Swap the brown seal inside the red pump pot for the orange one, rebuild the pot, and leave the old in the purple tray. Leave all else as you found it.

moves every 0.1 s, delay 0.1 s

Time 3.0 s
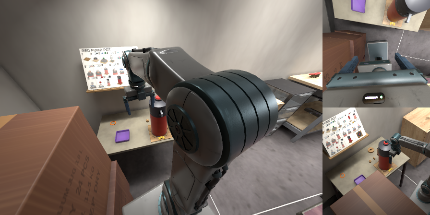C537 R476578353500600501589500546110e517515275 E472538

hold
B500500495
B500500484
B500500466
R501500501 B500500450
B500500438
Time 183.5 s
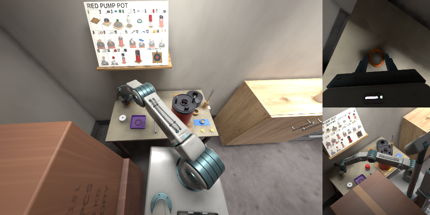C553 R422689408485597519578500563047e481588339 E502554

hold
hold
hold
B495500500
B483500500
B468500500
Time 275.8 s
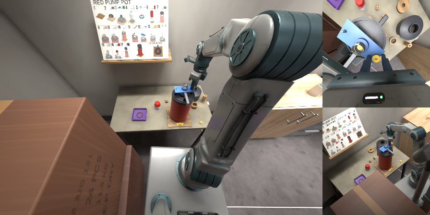C553 R552611376500600500544500590030e547515297 E502554

R500500500500440500500
R500499500500439500500
R500499500501439500500
R500500500501440501500
R500500499500440501500
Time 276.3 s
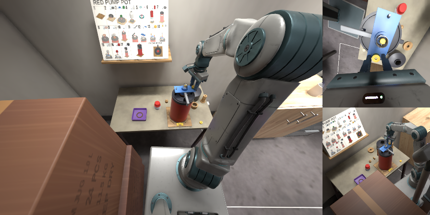C553 R552611376500600500441500580030e550515296 E502554

R500500500500443500487
R500500500500464500500
R500500500500486500500
hold
hold
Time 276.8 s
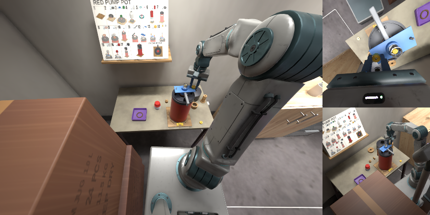C553 R552611376500600500407500538024e551515296 E502554

R500500500500501500504
hold
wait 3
R500500500500524500500
R500500500500548500500
R500500500500559500500
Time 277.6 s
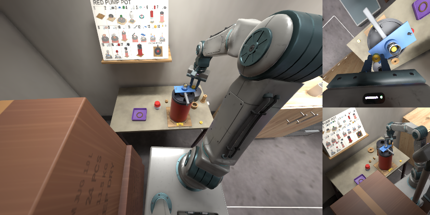C553 R552611376500600500425500566024e550515296 E502554

R500500500500560500500
R500500500500561500500
R500500500499561500500
R500500500499561500500
R500500500499561500500
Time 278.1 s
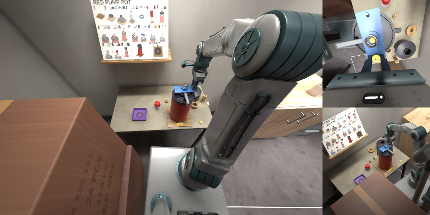C553 R552611376500600501525500597024e547515296 E502554

R500500500499560500500
R500500500499560500500
R500500500499561500500
R500500500499561500500
R500500500499561500500
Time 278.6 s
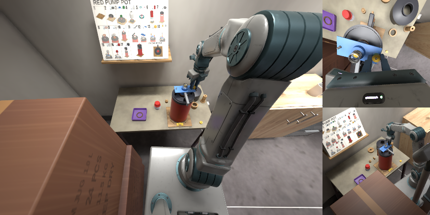C553 R552611376500600500598500521024e544515297 E502554

R500500500499560500500
R500500500500560500500
R500500500500561500500e499500500
R500500500500561500500
R500501500500561500500
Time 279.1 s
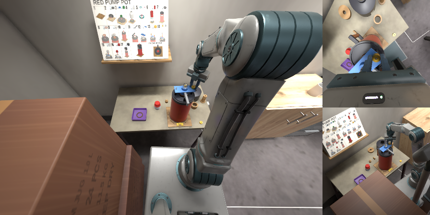C553 R552611376500600500563500422024e543515297 E502554

R500500500500560500500
R500500500499560500500
R500501500499561500500
R500501500499561500500
R500501500500560499500
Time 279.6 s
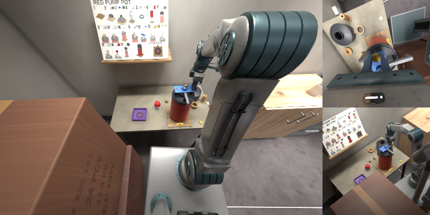C553 R552612376500600500459500409024e540515298 E502554

R500501500500560499500
R500501500500561500500
R500501500500557500510
R500500500499536500506
R500500500500514500500
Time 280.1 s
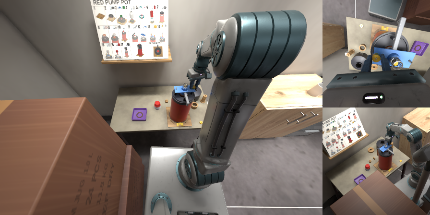C553 R552612376500600500402500481030e537515298 E502554

hold
R500500500500496500500
R500500500500475500500
R500500500500453500500
R500500500500442500500
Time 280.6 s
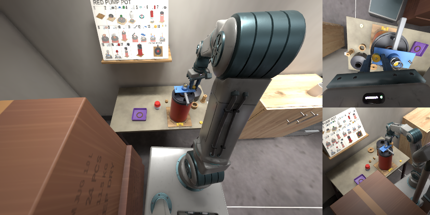C553 R552612376500600500413500451030e538515298 E502554

R500500500500440500500
R500500500500439500500
R500500500500439501500
R501500500500439501500
R501500500500440500500
